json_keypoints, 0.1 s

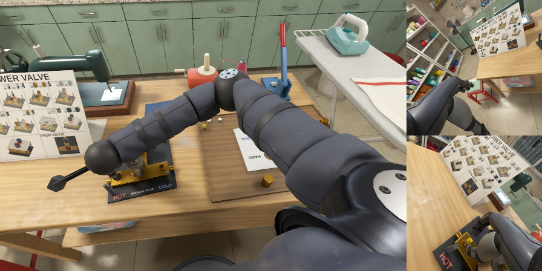R 509 59 70, 0 0 -100, 99 13 0, 26, tips 15 26 125, 24 67 126, 7 67 126, -10 41 64, -21 39 59. L 291 466 313, 0 0 -100, -98 -18 0, 96, tips 15 12 123, 21 -106 124, 4 -106 125, -13 -107 122, -28 -104 102. Base. Head -30 50. Camera 117 -38 593, 56 -32 -77, -50 -87 0
{"right": {"points": [508.3, 58.7, 189.8, 485.7, 56.0, 69.7, 531.3, 61.9, 69.8], "thumb": [14.9, 26.4, 124.6], "index": [23.8, 67.3, 125.8], "middle": [6.8, 67.3, 125.5], "ring": [-9.7, 41.2, 64.4], "little": [-21.2, 38.8, 58.9]}, "left": {"points": [291.9, 466.0, 433.5, 234.3, 455.4, 313.7, 348.4, 476.7, 313.2], "thumb": [15.1, 12.1, 123.1], "index": [21.1, -105.7, 124.2], "middle": [4.0, -106.2, 125.3], "ring": [-12.5, -106.9, 121.6], "little": [-28.1, -104.4, 102.2]}, "base": [0.0, 0.0, 0.000], "head": [-0.525, 0.874]}

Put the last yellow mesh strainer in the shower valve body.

{"right": {"points": [508.7, 56.2, 217.8, 485.9, 53.9, 97.8, 532.0, 58.6, 97.9], "thumb": [15.0, 26.0, 124.5], "index": [23.8, 67.7, 125.9], "middle": [6.8, 67.7, 125.5], "ring": [-9.7, 41.0, 65.6], "little": [-21.2, 38.8, 59.8]}, "left": {"points": [291.5, 465.7, 433.7, 234.0, 455.1, 313.9, 348.0, 476.4, 313.5], "thumb": [15.0, 12.0, 123.1]}}
